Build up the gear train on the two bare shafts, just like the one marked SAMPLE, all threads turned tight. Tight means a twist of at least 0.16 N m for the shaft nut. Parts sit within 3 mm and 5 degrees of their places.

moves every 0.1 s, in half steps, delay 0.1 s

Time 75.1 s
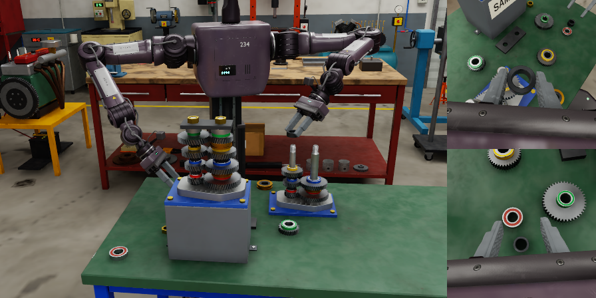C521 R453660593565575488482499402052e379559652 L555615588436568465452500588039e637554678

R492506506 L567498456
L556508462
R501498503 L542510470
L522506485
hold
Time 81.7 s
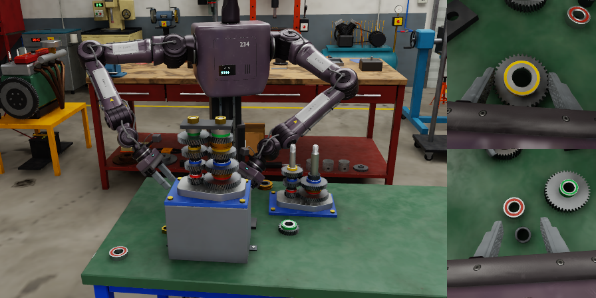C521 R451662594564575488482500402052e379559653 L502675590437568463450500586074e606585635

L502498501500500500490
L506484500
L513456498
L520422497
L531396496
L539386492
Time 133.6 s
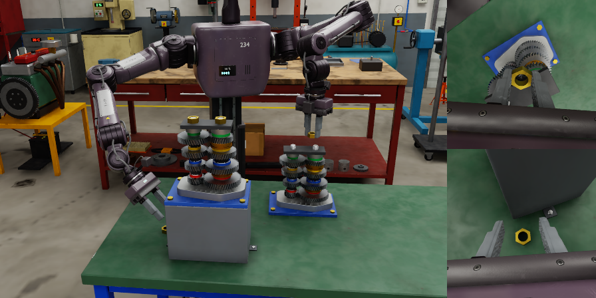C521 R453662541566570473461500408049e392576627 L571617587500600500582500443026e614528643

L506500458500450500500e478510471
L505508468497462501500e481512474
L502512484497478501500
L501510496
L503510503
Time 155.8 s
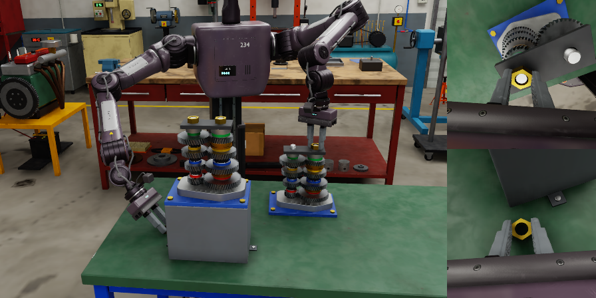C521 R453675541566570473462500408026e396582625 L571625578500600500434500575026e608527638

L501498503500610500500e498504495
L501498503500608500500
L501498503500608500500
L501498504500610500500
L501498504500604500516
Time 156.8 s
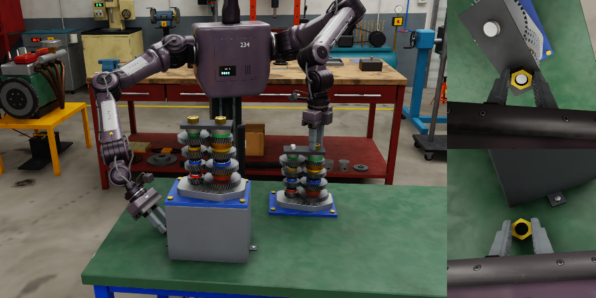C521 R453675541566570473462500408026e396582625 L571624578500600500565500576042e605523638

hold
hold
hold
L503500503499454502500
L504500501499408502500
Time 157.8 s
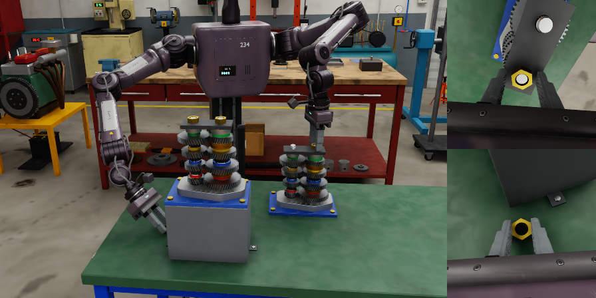C521 R453675541566570473462500408026e396582625 L572625578500600500464500593042e610531638

L501498503500392500500
L501500503500392500500e502516494
L501500503500390500500e497500497
L501498503500392500500
L501498504500392500500e497500497
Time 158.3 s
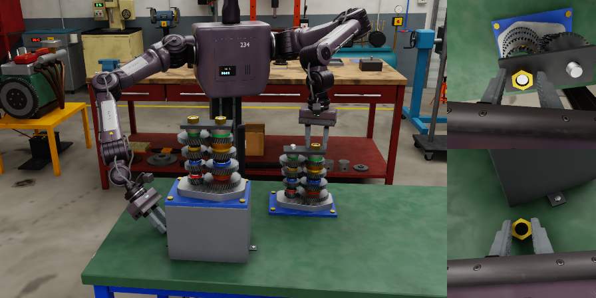C521 R453675541566570473462500408026e396582625 L572625578500600500401500515042e612534637

L501500504500390500500e495496496
L501498503500392500500e495498496
L503500503500392500500e495500496
L501500503500390500500
L501498503500390500500e498504495
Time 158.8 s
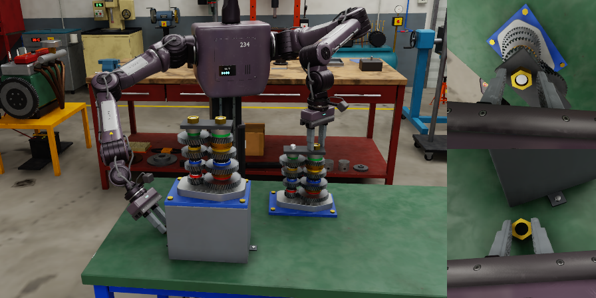C521 R453675541566570473462500408026e396582625 L572625578500600500437500423042e612534637

L501500503500392500460e495498496
L501498503500392500460e495500496
L501498504500398500460e495498496
L501498503500438500460
L502498501500478500500
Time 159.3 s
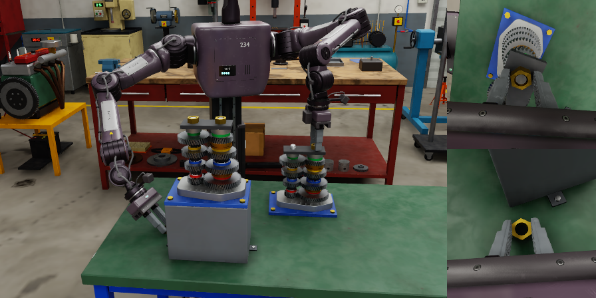C521 R453675541566570473462500408026e396582624 L571625578500600500528500404026e611534637

hold
hold
hold
hold
L501500503500548500500e492488499
L501500503500594500500
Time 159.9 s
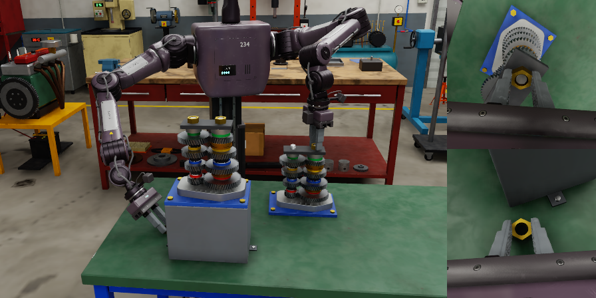C521 R453675541566570473462500408026e396582624 L571625578500600500519500402026e611533637

L501500503500610500500
L501500503500610500500e486480497
L501500503500610500500
L501500503500610500500
L501500503500610500500e494496498
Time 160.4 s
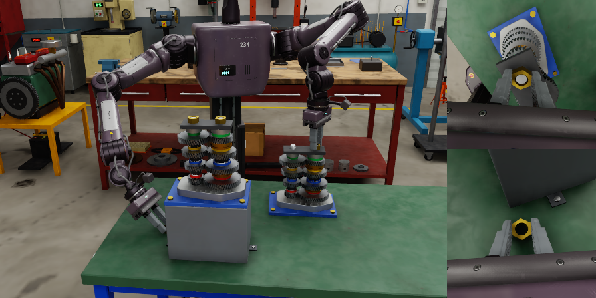C521 R453675541566570473462500408026e396582624 L571625578500600500424500435026e608527638

L501500503500608500500e499506496
L501500503500608500500
L501500503500610500500e499502497
L503500503500610500500
L503500503500608500500e499506496
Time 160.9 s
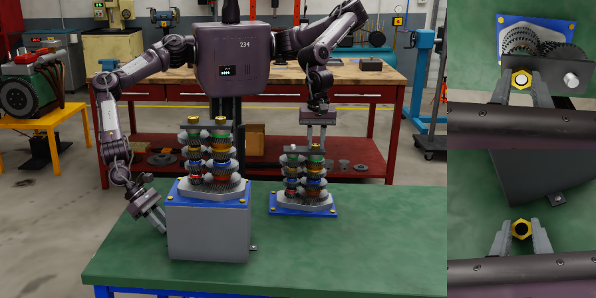C521 R453675541566570473462500408026e396582625 L571625578500600500406500533026e608527638

L503500503500608500500
L503500503500610500500e498506495
L503500503500610500500
L503500503500610500500e498504495
L504500501500610500500e499506496
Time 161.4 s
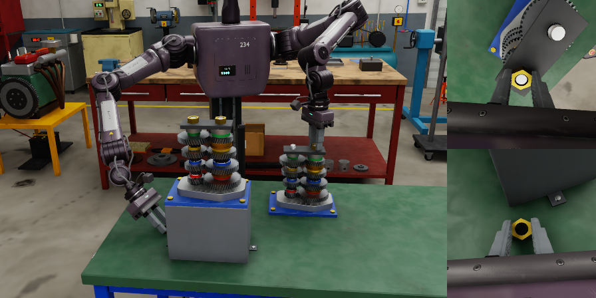C521 R453675541566570473462500408026e396582625 L571625578500600500481500598026e608527638

L504500501500608500500
L504500501500608500500
L504500501500602500516
L504500501500564500500
L504500501500522500500
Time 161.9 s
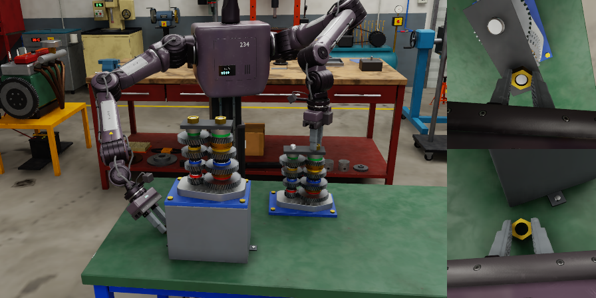C521 R453675541566570473462500408026e396582624 L571625578500600500565500576026e606524638

hold
L501498503
hold
hold
hold
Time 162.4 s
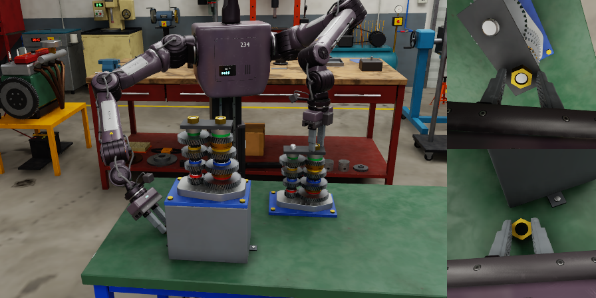C521 R453675541566570473462500408026e396582625 L572625578500600500566500575042e606524638

hold
hold
L501500503500454500500
L499500502500408500500
L501500503499392502500
L503500503499390502500e510520497
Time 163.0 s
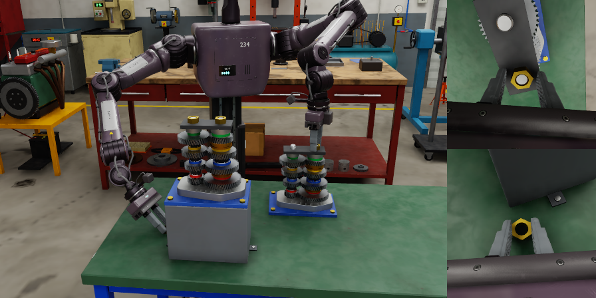C521 R453675541566570473462500408026e396582625 L571625578500600500527500596042e609528638

L503498503500392500500
L501498503500392500500
L499500502500392500500
L501500503500390500500
L501498503500390500500e502514494
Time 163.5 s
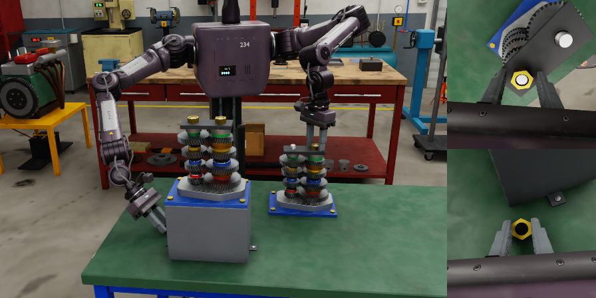C521 R453675541566570473462500408026e396582625 L571625578500600500430500572042e611534637

L501498503500392500500e495498496
L501500504500392500500
L501500504500390500500e495500496
L501500503500390500500
L501498503500392500500e495498496
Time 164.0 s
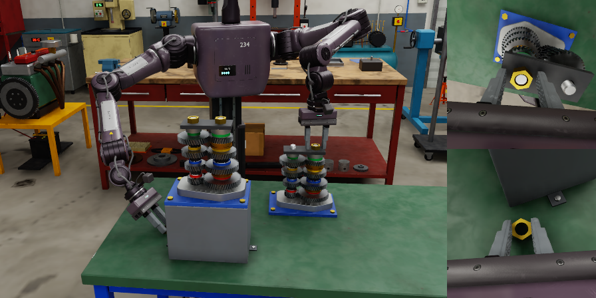C521 R453675541566570473462500408026e396582625 L571625578500600500403500475042e612534637

L503500503500392500500e495496496
L501498503500392500500
L501498504500392500500e497502497
L501498503500390500460e493498495
R501496503 L501498503500390500460e495498496
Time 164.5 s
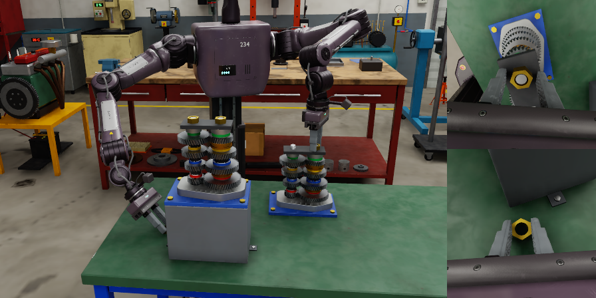C521 R453675541566570473462500408026e396582625 L571625578500600500472500404042e611534637

L501500503499398502460e495500496
L501500503499438502500
L503500503500480500500
L503498503500496500468
L503498503500500500500
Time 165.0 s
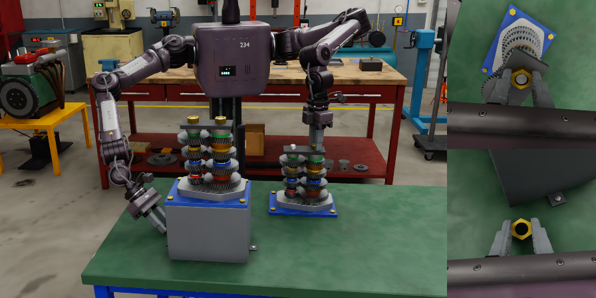C521 R453675541566570473462500408026e396582625 L571625578500600500531500405026e612534637

hold
hold
hold
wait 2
L501498503500548500500
L501498503500598500500e485480495
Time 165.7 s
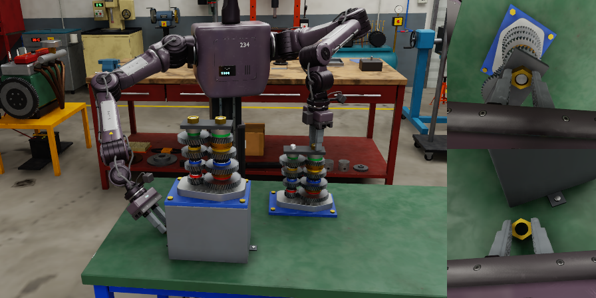C521 R453675541566570473462500408026e396582625 L571625578500600500526500403026e611534638

L501498503500614500500
L502498501498614499500
L502498501498616499500e484478498
L502498501498616499500e487488495
L502498501498616499500
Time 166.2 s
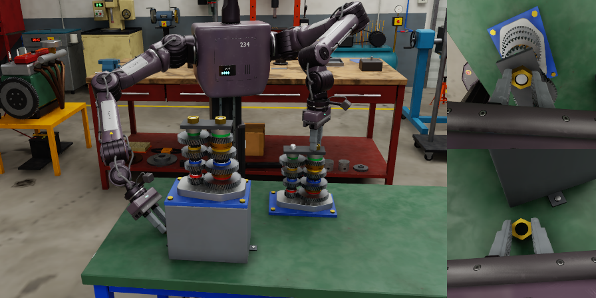C521 R453675541566570473462500408026e396582625 L571625578500600500427500432026e608528638

L502498501498614499500e498504495
L502498501498614499500
L502498501498616499500e499504497
L502498501497616501500
L500498500497614501500e499502497
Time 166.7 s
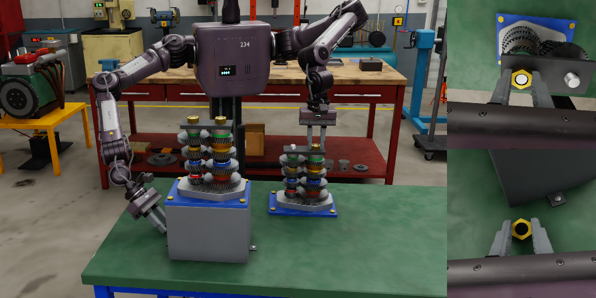C521 R453675541566570473462500408026e396582625 L571625578500600500406500534026e608528638

L500498500497616501500
L500498500497618501500e498504495
L500498500498618499500
L499498502500610500500e499508496
L499498502500570500500
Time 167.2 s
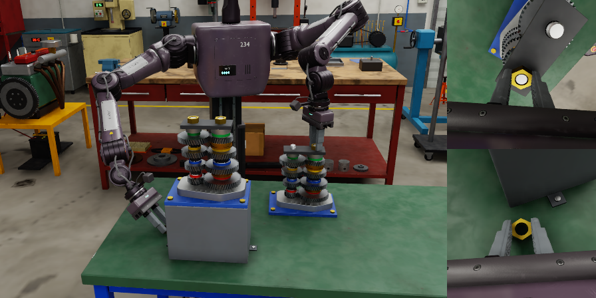C521 R453675541566570473462500408026e396582624 L572625578500600500476500597026e608527638

L499498502499528502500
hold
hold
L501498503500506500519
hold
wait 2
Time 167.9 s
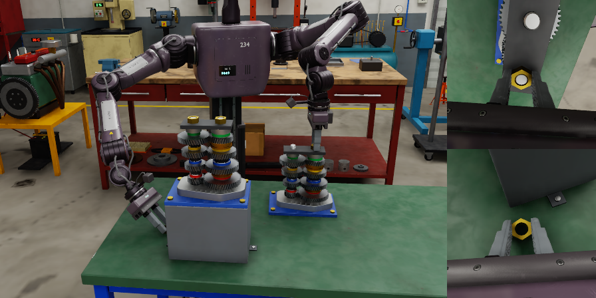C521 R453675541566570473462500408026e396582625 L571625578500600500505500600027e609528638

hold
hold
R501492504 L505498504
R495470515500488500500 L527490503
R491442526499472502500 L552482502498498499500
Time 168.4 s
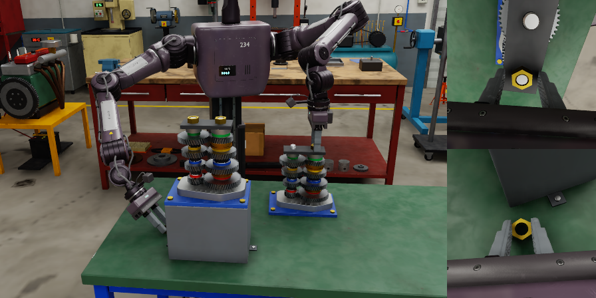C521 R453674542566570474463500407026e395580625 L572625578500600500507500600046e609528639

R492414542500458500500 L577484504498496499500
R498396552500450500500 L595496508500494500500
R514388558502446501500 L599516509500490500500
R532392560502444501500 L596532510500488500500
R551402560502446501500 L590548515500486500500e535546516
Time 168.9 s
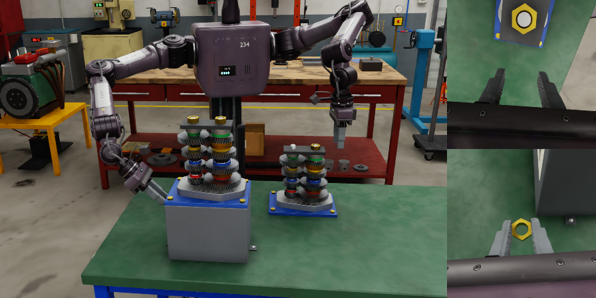C521 R453649554571571502504499400026e393567623 L595625579500600500501500600046e618530647

R568412560502448501500 L585556517500484500500
R583426559500450500500e537454454 L580562520500482500500e528550516
R591438560501454498500e541452455 L574562520498482499500e523548512
R595450561502462501500e539468461 L562554517500484500500e517542506
R599460562502470501500e538484465 L546540514500488500500e511536504
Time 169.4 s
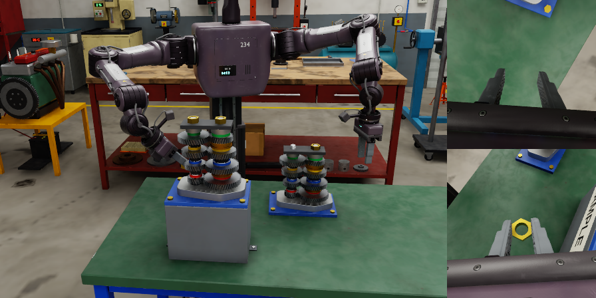C521 R474629570562571533548499412026e401556614 L617641583500600500485500599046e626543652

R600466559501478498500 L525520509e506524502
R602470553501482498500 L506504506
R606474544500488500500
R609476534500492500500
R613480523499494497500
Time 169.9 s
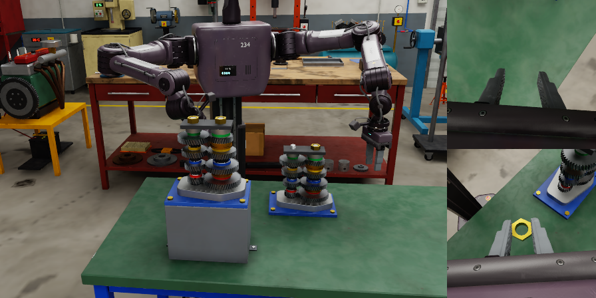C521 R503620583555571544563500422026e413556605 L622645584500600500481500598046e628546653

R617482511
R618484503500498500500 L499498502500498500500
R615488498
R617488492
R612490489
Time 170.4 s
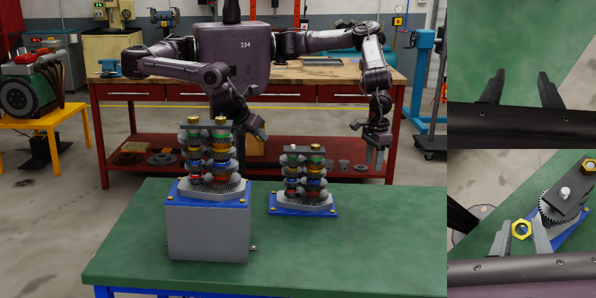C521 R536617585553571546565501424026e438556595 L622645584500600500481500598046e628546653

R594494486
R570496489
R536502494
R507508498
R494508500
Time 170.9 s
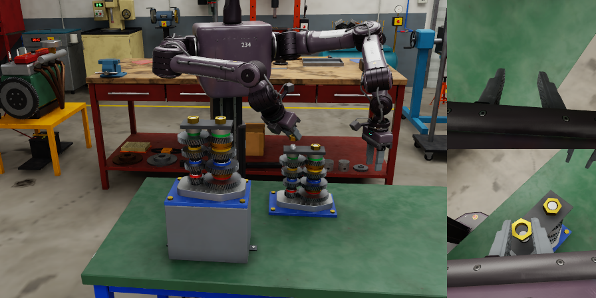C521 R556617582553571546565500424026e454555594 L622645584500600500480500598046e628546653

R494506500
hold
hold
hold
hold
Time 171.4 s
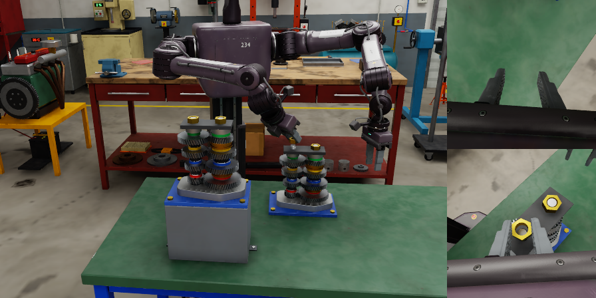C521 R555618582553571546565500424026e454556594 L622645584500600500481500598046e628546653

R497498503
hold
R495500502 L496498501
R492500504 L493496502
L493496502
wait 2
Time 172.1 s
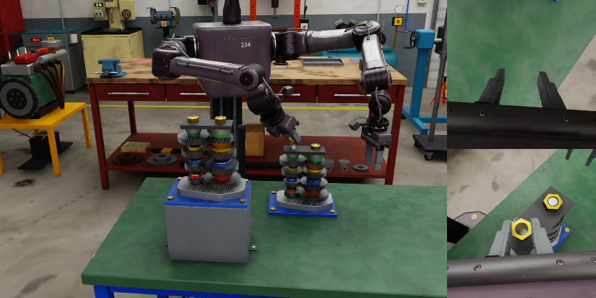C521 R555618582553571546565500424026e454556594 L621645584500600500481500598046e628546653

R497504501
R497508501
R497510501
R497508501
R497508503
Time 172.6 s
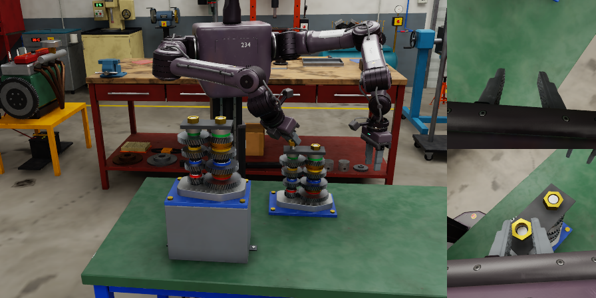C521 R555620581553571546565500424026e454557594 L621645584500600500481500598046e628546653

R497508503500500500518
hold
R497500503
hold
hold
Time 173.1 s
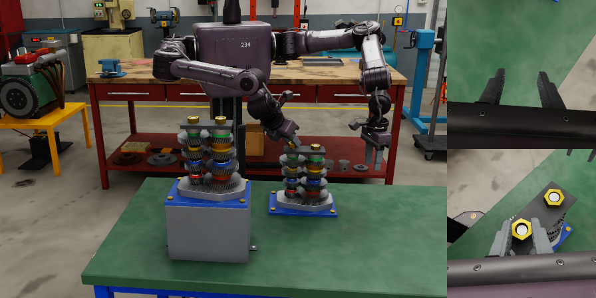C521 R555622581553571546565500424034e454558594 L621645584500600500481500598046e628546653

hold
R499498504497500501500
R499498504490496509500
R499498504483494519500
R499496504473490529500
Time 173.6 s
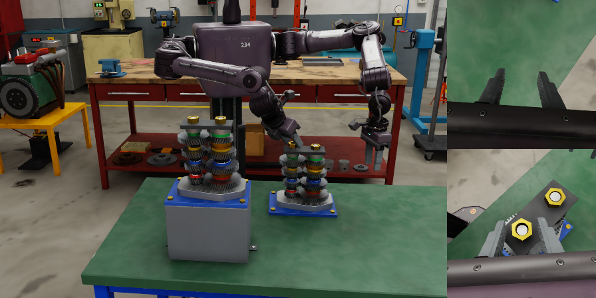C521 R555622581547578542567500426044e458554594 L621645584500600500481500598046e628546653

R497496503464486536500
R494496500461486537500
R492498499462484535500
R490500499461480533500e582446539
R491502497462476531500e577448546
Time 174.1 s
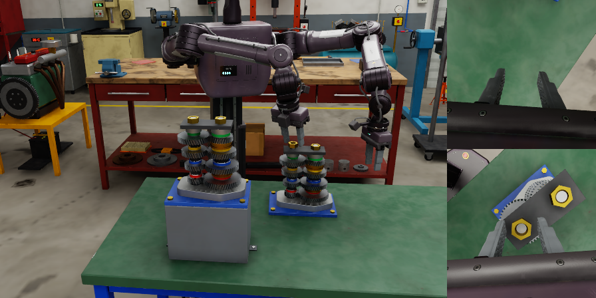C521 R554622581513598515578500437044e477537601 L621645584500600500480500598046e628546653

R492506497471474522500e561466538
R496508501481476512500e538486524
R496504501490486505500
R496500501497494501500
hold
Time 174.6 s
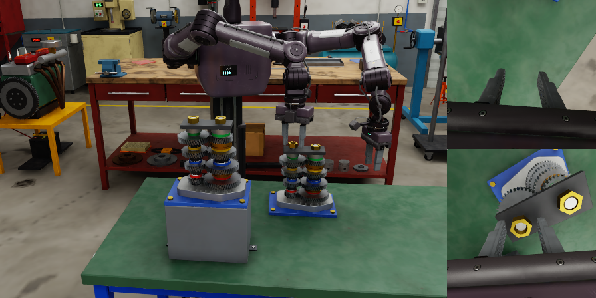C521 R554623580500600500587500451044e485531607 L621645584500600500481500598046e627546653

hold
hold
hold
hold
hold
hold
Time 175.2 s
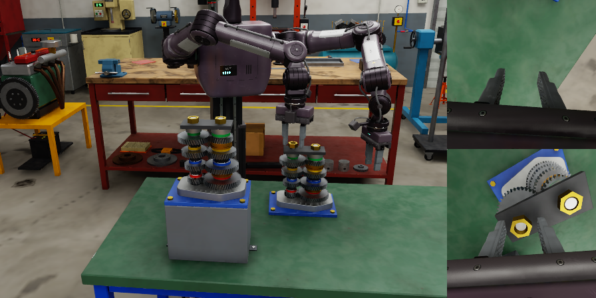C521 R554623580500600500587500451044e485531607 L621645584500600500481500598046e627546653

R497498503500540500460
R495498502500572500460
R495500502500552500460
hold
R497498503498502499467
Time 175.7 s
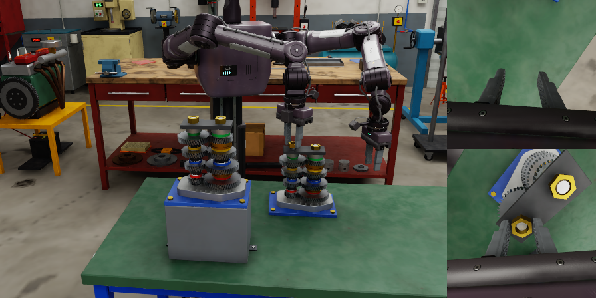C521 R554623580500600500565500424026e485534605 L621645584500600500481500598046e627546653

hold
hold
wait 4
R497498503500548500500e508506503
R497500503500596500500e508506503
R497500503501610498500e506508500
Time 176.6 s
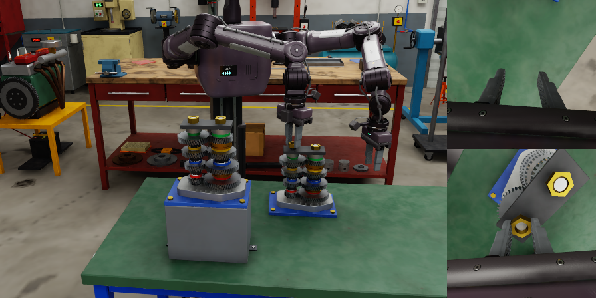C521 R554623580500600500544500410026e485534605 L621645584500600500481500598046e628546653

R497500503498612499500e506508500
R497500503498612499500e506504502
R497500503499612497500e504500501
R497500503498612499500e506508500
R497500503498612499500e506508500
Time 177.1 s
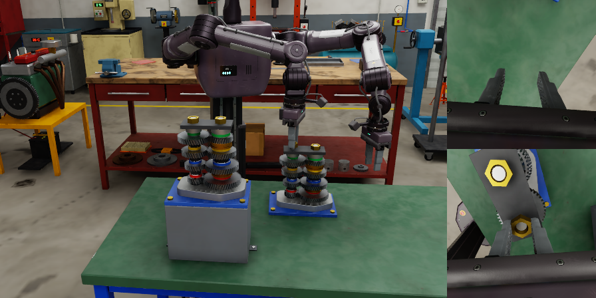C521 R554623580500600500442500418026e485535605 L621645584500600500481500598046e627546653

R497500503498614499500e506504502
R497500503498614499500e508502503
R497500503498612499500e506508500
R497500503498612499500e506504502
R497500503498612499500e507498505
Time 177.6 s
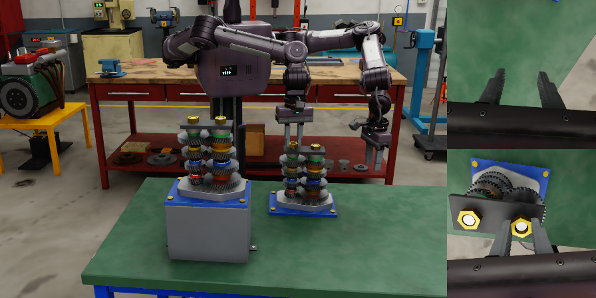C521 R554623580500600500401500512026e484535605 L621645584500600500481500598046e627546653

R495500502498612499500e508502503
R495500502498614499500e508506501
R495500502500614500500e508506501
R495500502500612500500e508504503
R495500502498612499500e508504503
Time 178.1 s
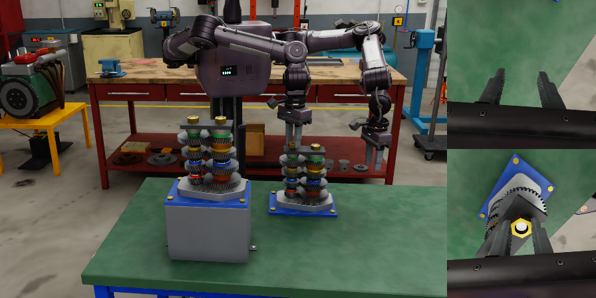C521 R554623580500600500464500593026e484535605 L621645584500600500480500598046e627546653

R495500502500612500500e508504503
R495500502500612500500e508506501
R495500502498614499500e510506501
R495500502500614500500
R497500503500612500500e508512501
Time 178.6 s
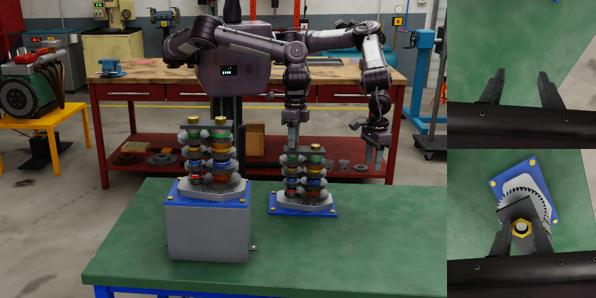C521 R554623580500600500565500576026e484536604 L621645584500600500480500598046e627546653

R497500503500604500516
R497500503500566500500
hold
hold
R497500503500500500500
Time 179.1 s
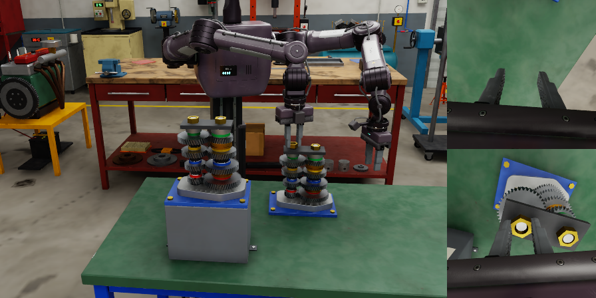C521 R554624580500600500597500525033e484538604 L621645584500600500481500598046e627546653

hold
hold
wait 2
R495498502
hold
R496498501
